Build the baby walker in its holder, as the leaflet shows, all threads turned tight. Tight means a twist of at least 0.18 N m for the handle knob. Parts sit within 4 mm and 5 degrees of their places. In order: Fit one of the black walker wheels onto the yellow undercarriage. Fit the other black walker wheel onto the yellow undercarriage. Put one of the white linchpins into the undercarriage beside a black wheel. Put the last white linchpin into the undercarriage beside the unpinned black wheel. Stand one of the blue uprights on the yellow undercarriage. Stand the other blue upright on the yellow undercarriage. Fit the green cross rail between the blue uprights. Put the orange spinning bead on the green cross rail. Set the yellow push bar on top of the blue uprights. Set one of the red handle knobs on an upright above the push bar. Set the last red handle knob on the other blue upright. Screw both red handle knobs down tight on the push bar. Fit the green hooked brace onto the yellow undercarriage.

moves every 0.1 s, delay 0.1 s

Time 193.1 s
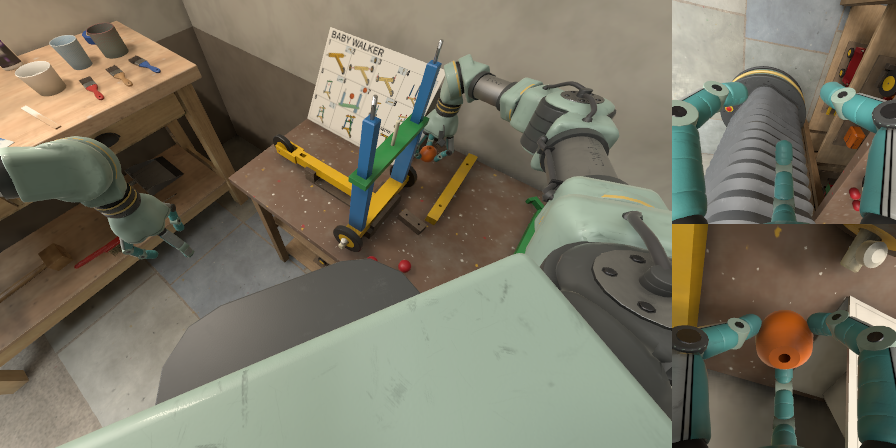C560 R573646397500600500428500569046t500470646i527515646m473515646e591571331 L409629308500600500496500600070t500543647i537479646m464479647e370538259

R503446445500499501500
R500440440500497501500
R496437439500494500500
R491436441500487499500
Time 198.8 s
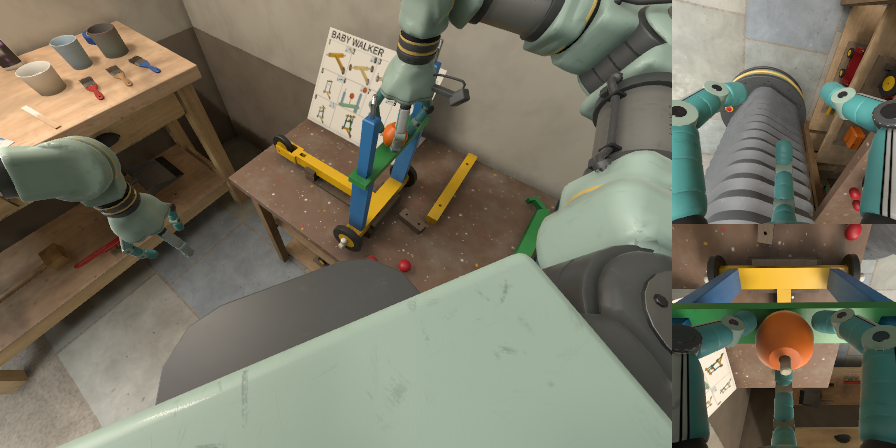C560 R530592353500600500407500463057t500464646i532518646m468518646e595546331 L409629309500600500496500600070t500543647i537479646m464479647e370538259

Ri502501500m498501500
hold
R500496499
R500493499
R500486498
R500478498
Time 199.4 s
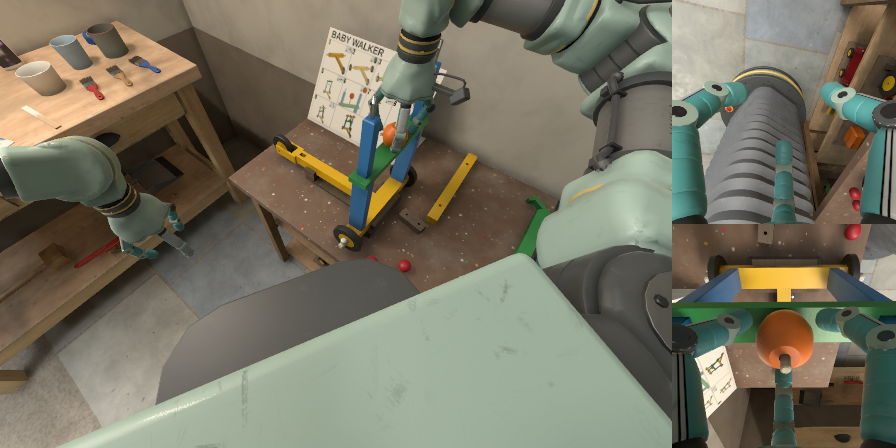C560 R530591353500600500407500464062t500461646i534520646m466519646e595545331 L409629309500600500496500600070t500543647i537479646m464479647e370538259

R501468496501501500500
R503459493501503500500
R510458488501506500500
R519464485500509500500
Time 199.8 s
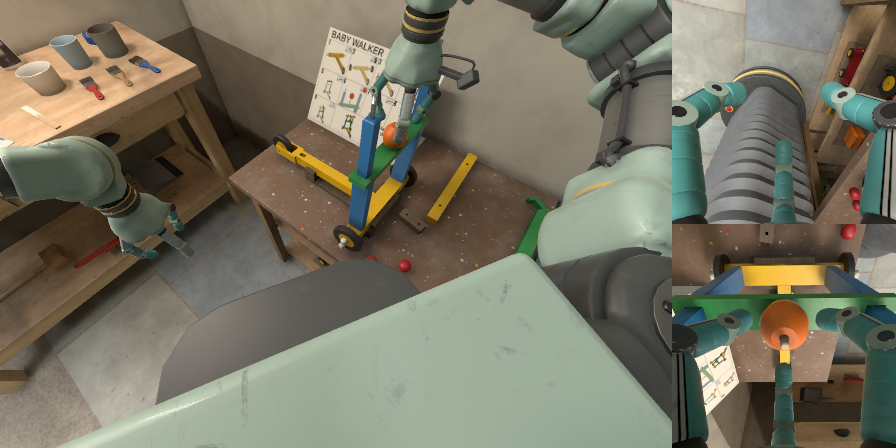C560 R530583353500600500407500464062t500461646i534520646m466519646e595541330 L409629308500600500496500600070t500543647i537479646m464479647e370538259

R531480484500513500500
R543500486500516499500
R552521492501519499500
R557540500501520499500
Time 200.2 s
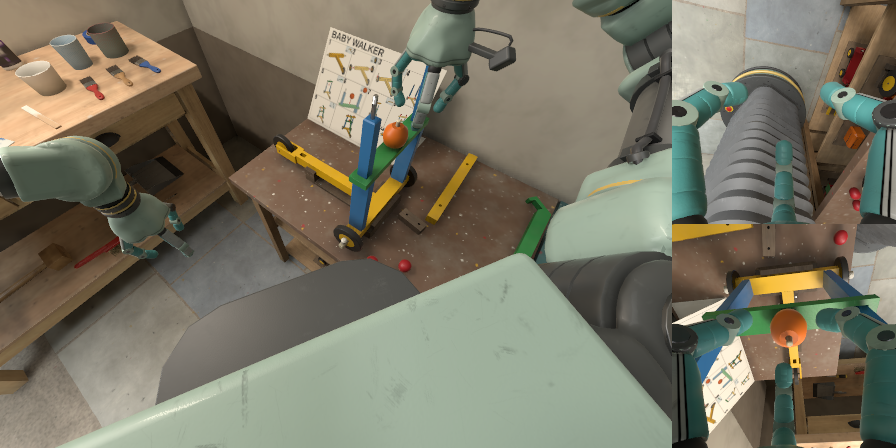C560 R538575349500600501403500476062t500461646i534520646m466519646e602537326 L409629309500600500496500600070t500543647i537479646m464479647e370538259

R557553508500520500500
R555560515500521500500
R552563519500521500500
R549565523501522500500
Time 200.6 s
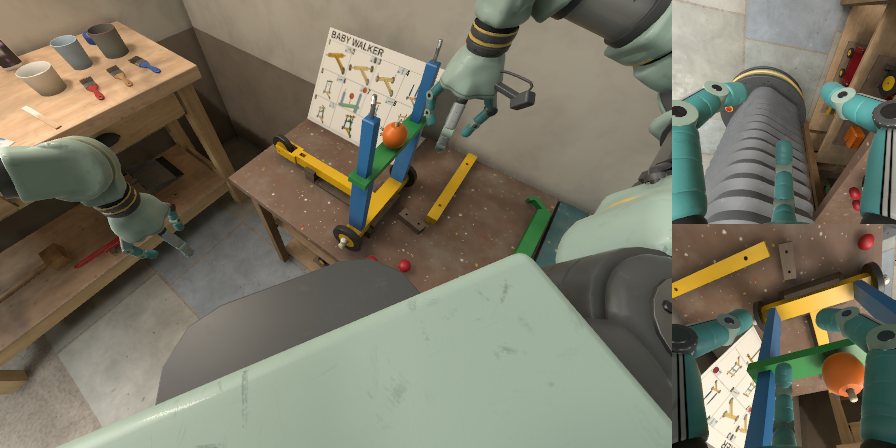C560 R556590350500600501400500498062t500461646i534520646m466519646e615547315 L409629309500600500496500600070t500543647i537479646m464479647e369538259

R547566526501522500500
R545566529501522500500
R543566532500522500500
R540566534500523500500
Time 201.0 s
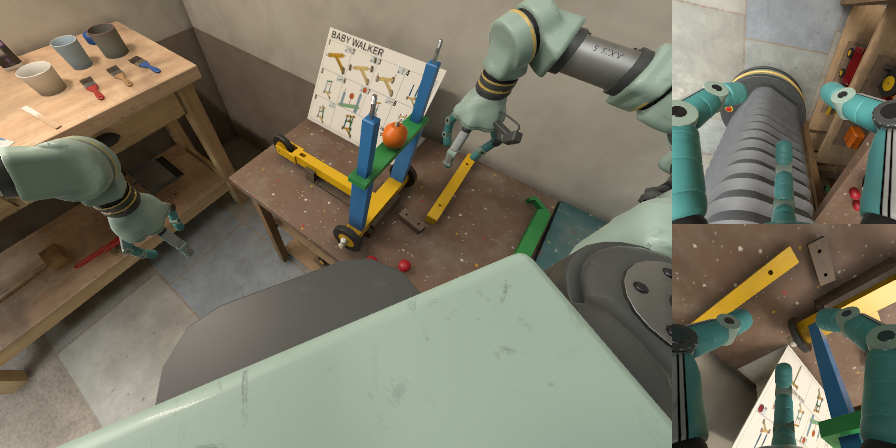C560 R571611359500600501403500522062t500461646i534520646m466519646e621554308 L409629309500600500496500600070t500543647i537479646m464479647e370538259

R537566535500523500500e489516513
R534564535500522500500
R530559532501519500500
R524551527501515500500
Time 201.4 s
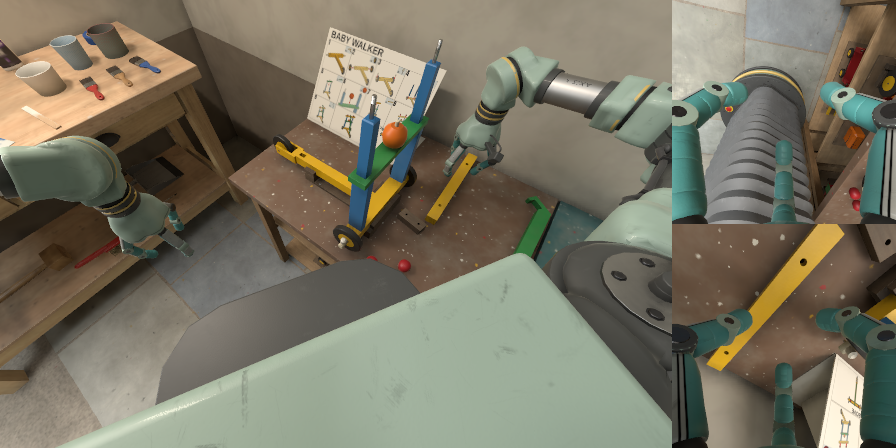C560 R584633370500600499411500546062t500461646i534519646m466519646e619559310 L409629309500600500496500600070t500543647i537479646m464479647e369538259

R516540519501511500500
R509527511501507500500
R504515505
R501506502
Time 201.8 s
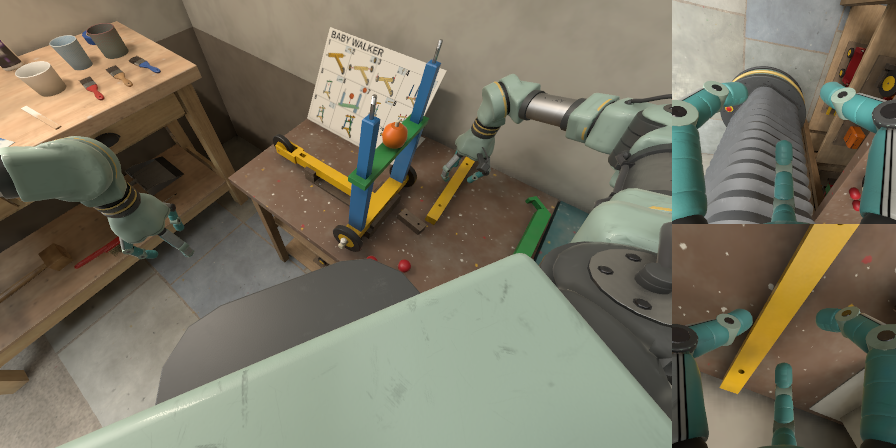C560 R591648377500600499419500559062t500461646i534519646m466519646e614565315 L409629309500600500496500600070t500543647i537479646m464479647e369538259

hold
R499499499
hold
hold
hold
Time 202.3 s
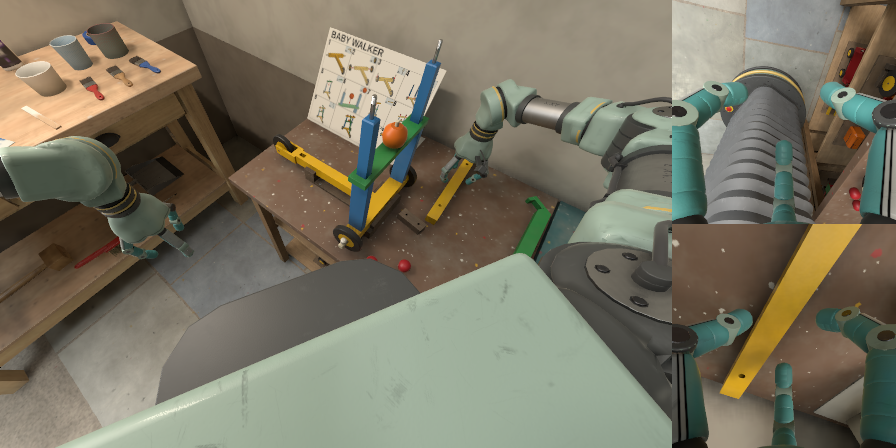C560 R591650378500600500420500559062t500461646i534519646m466519646e613566315 L409629309500600500496500600070t500543647i537479646m464479647e369538259

hold
hold
R499497499
hold
hold
R499498499
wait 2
R499502498
R499506498500501500500
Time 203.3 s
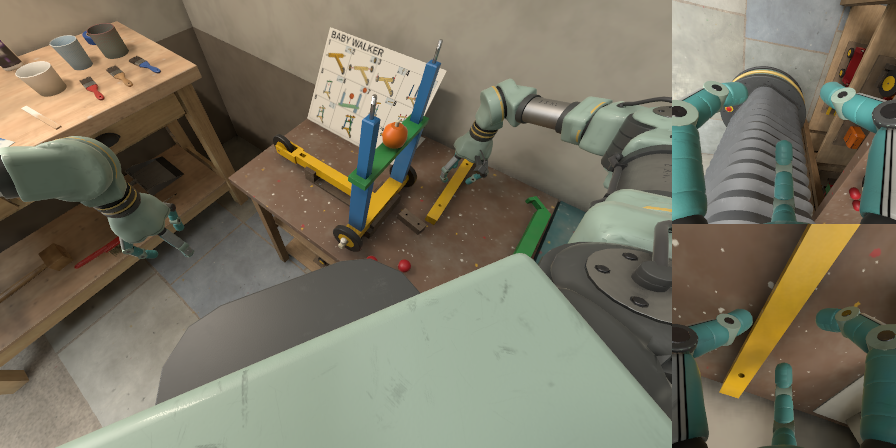C560 R591650378500600500420500559062t500461646i534519646m466519646e613566315 L409629309500600500496500600070t500543647i537479646m464479647e369538259

R500513498
R500519499
R500522499
R499522498
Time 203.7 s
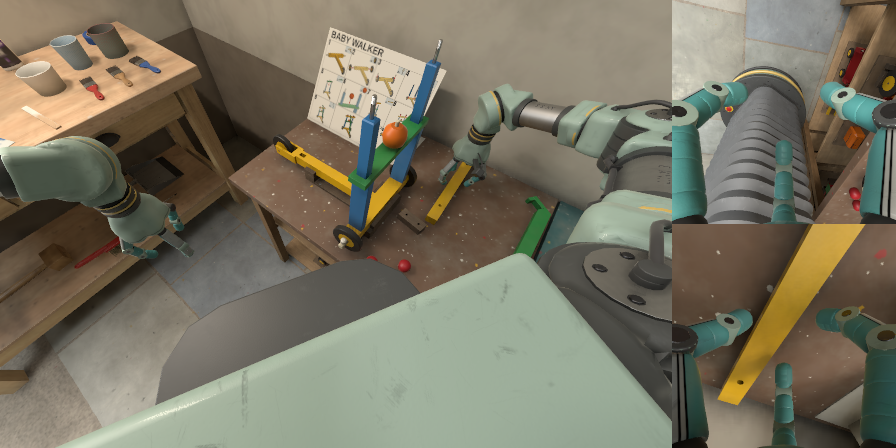C560 R591654378500600500420500560062t500461646i534519646m466519646e613568316 L409629309500600500496500600070t500543647i537479646m464479647e369538259

R499518498
R500512498
R499506499
R499502499
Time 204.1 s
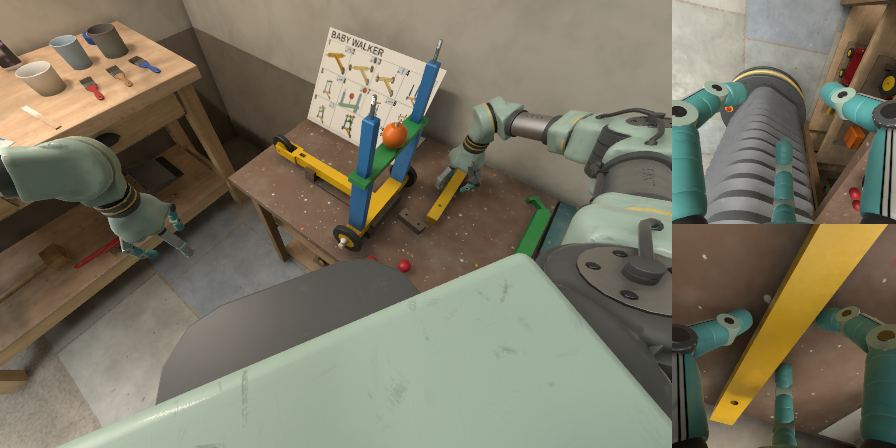C560 R591661378500600500420500560062t500461646i534519646m466519646e611571317 L409629309500600500496500600070t500543647i537479646m464479647e369538259

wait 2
R500498499
hold
Rt500507500i493496500m507496500
Rt500511500i490495500m510495500
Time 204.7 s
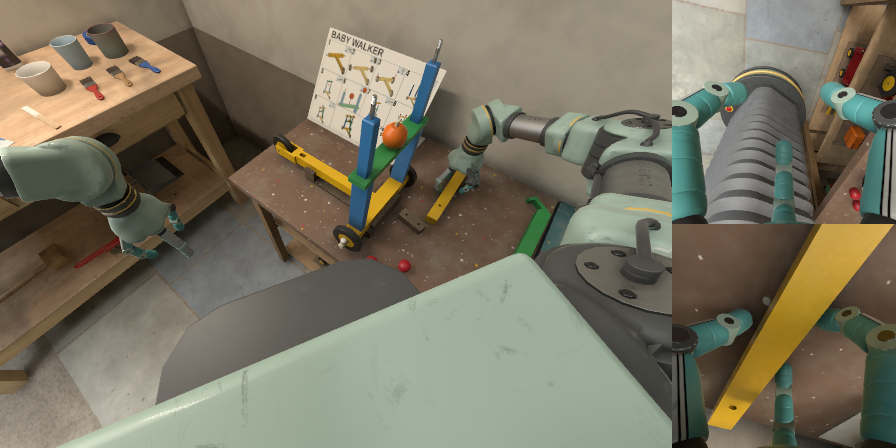C560 R591662378500600500420500560062t500461646i534519646m466519646e610572317 L409629309500600500496500600070t500543647i537479646m464479647e369538259

Rt500511500i490495500m510495500
Rt500510500i491495500m509495500
Rt500501499i498499499m502499499
Rt500504498i496496498m504496498
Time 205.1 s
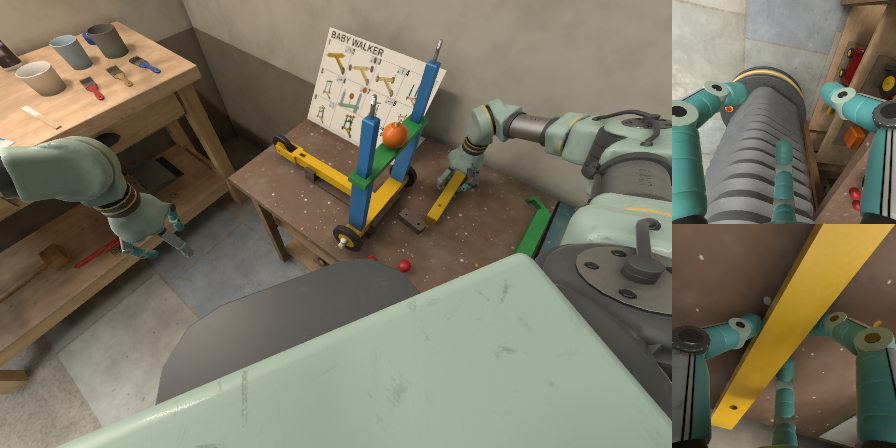C560 R591662378500600500420500560042t500470647i525515647m475515647e610572317 L409629309500600500496500600070t500543647i537479646m464479647e369538259

Rt500507497i494494496m507494496
Rm506494497
R499496498t500510497i493494497m507493497
R499492498i495494498m505494498
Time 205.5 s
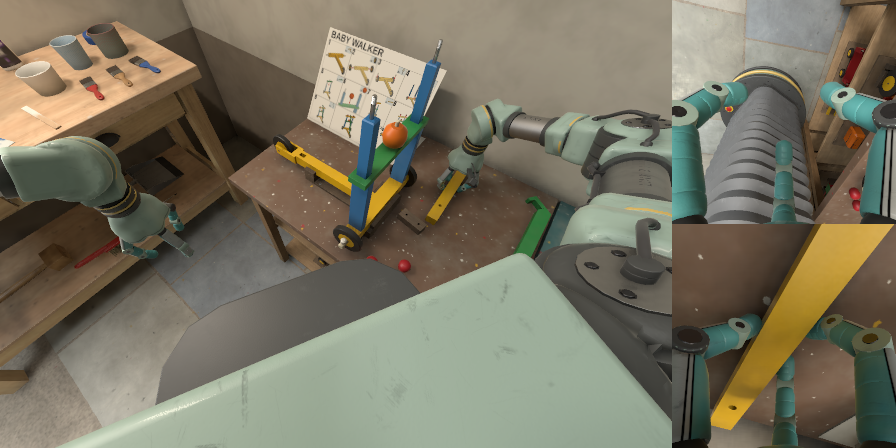C560 R591662378500600500420500560038t500470646i522514645m479514645e610572317 L409629309500600500496500600070t500543647i537479646m464479647e369538259

R499485498
R500478499i494495498m506495498
R500475499
R500477499
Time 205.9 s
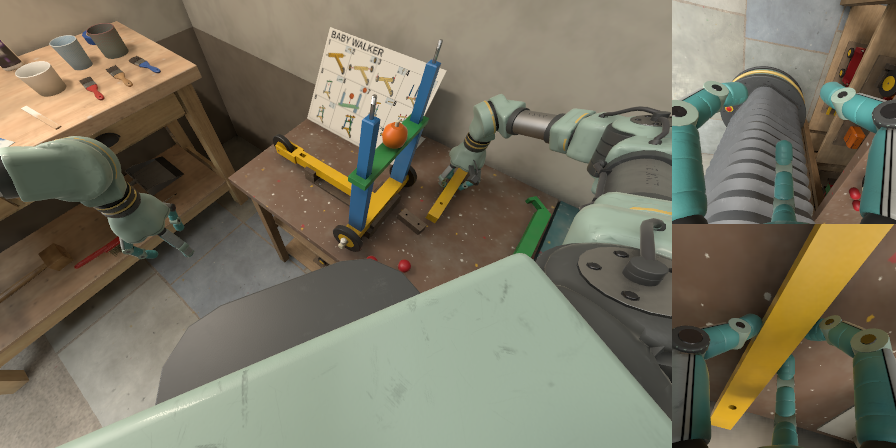C560 R591658378500600500420500560036t500470646i520514645m480514645e611570316 L409629308500600500496500600070t500543647i537479646m464479647e369538259

R500482499
hold
hold
hold
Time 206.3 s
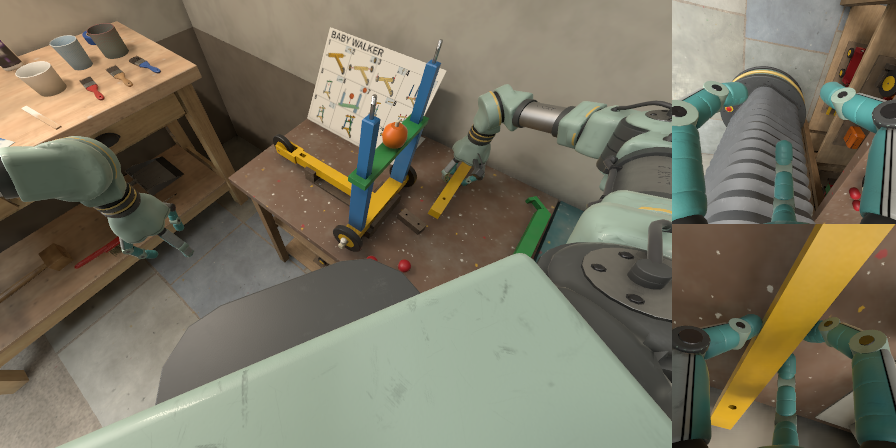C560 R591653378500600500420500560035t500470646i518514645m481514645e613568315 L409629309500600500496500600070t500543647i537479646m464479647e369538259

hold
R497491498
R495483498
R491469497
R487456496
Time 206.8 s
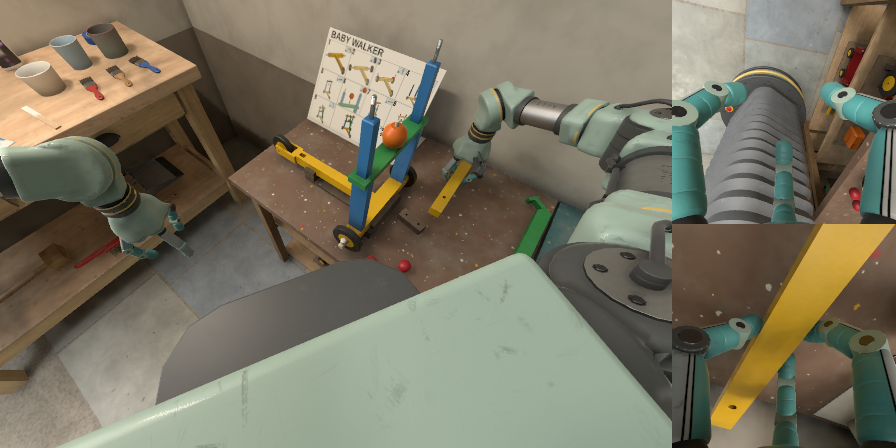C560 R590650378500600500420500560035t500470646i518514645m481514645e613567315 L409629308500600500496500600070t500543647i537479646m464479647e369538259

R481441494
R476431491
R472424487
R469421484
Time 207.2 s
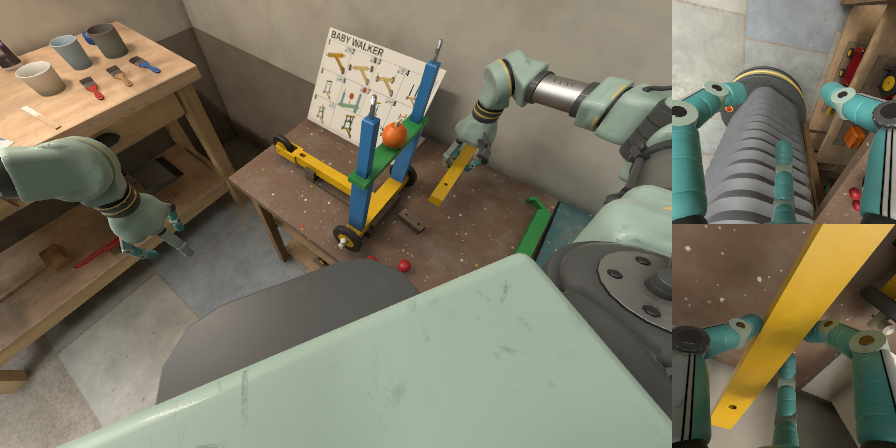C560 R584633376500600500420500560034t500470646i518514644m482514645e615561314 L409629308500600500496500600070t500543647i537479646m464479647e369538259

R467421481500500499500
R465422479
R463424476500499498500e491474509
R461425474500499498500e488473512
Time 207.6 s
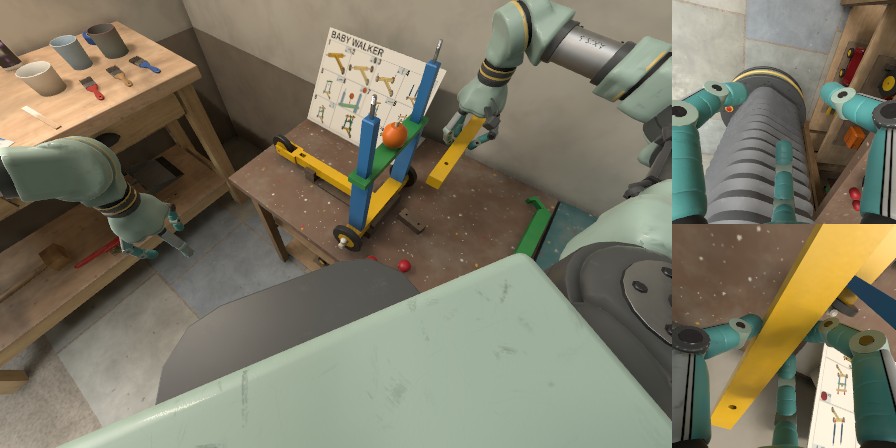C560 R574608371501600501420500560034t500470646i518514644m482514645e616554313 L409629309500600500496500600070t500543647i537479646m464479647e369538259

R459426472501499498500e484470515
R458427472e481468516
R457428471500500499500
R456429471499501499500
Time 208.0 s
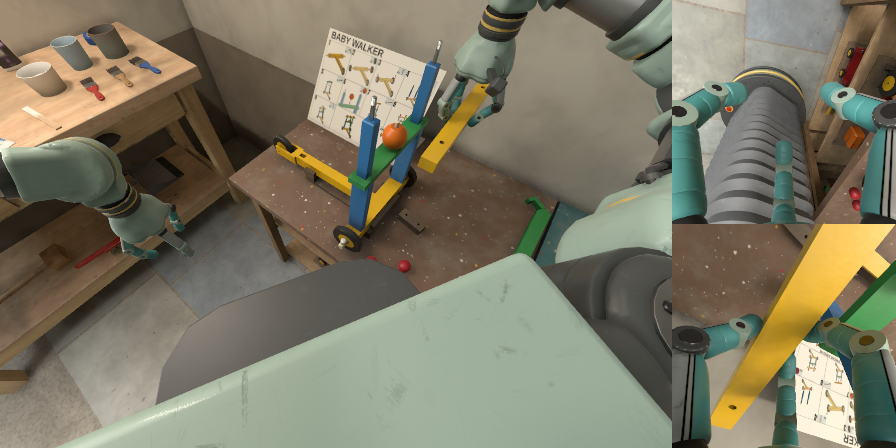C560 R562586363502600502420501559034t500470646i518514644m482514645e613546317 L409630309500600500496500600070t500543647i537479646m464479647e370538259

R454430471498502500500
R452432473498502501500
R450436477498502502500e461455516
R449442483e458455514
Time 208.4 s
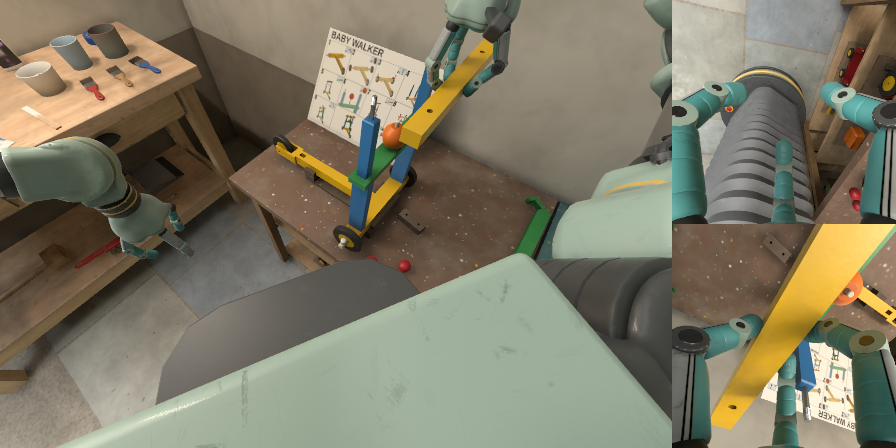C560 R547564354502600501421502561034t500470646i518514644m482514645e604533322 L409629309500600500496500600070t500543647i537479646m464479647e370538259

R452454492499501501500
R457467499
R467484506
R476496509
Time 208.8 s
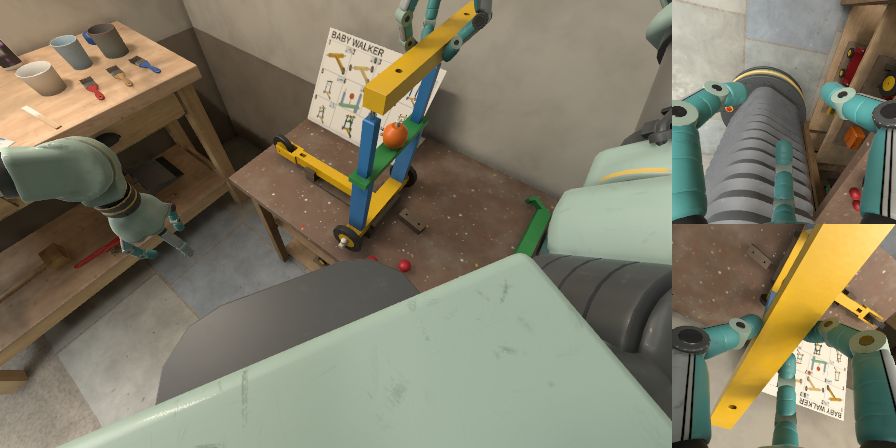C560 R532549352502600499421502562034t500470646i518514644m482514645e592520326 L409629309500600500496500600070t500543647i537479646m464479647e370538259

R487504508
R494506504
hold
hold
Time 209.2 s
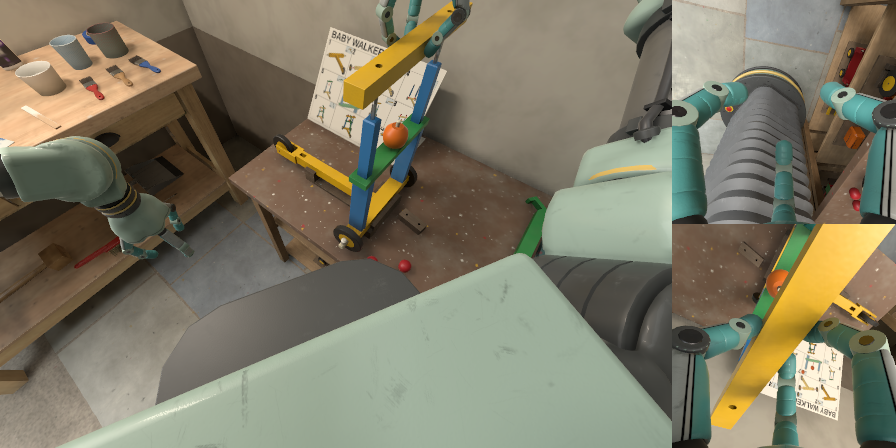C560 R527550354501600499421502562034t500470646i518514644m482514645e586519329 L409629308500600500496500600070t500543647i537479646m464479647e370538259

hold
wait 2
R500499499
hold
hold
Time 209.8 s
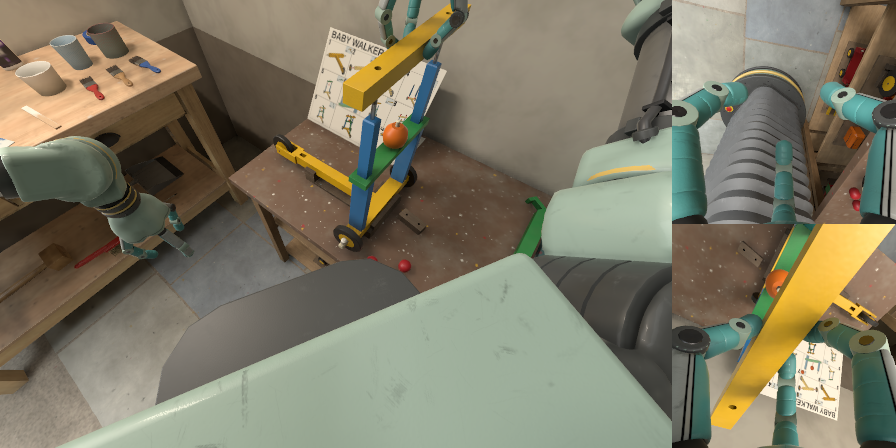C560 R527551354501600499421501562034t500470646i518514644m482514645e586520329 L409629309500600500496500600070t500543647i537479646m464479647e370538259

hold
R501500498
R501502498500500501500
R501504498
R501506498
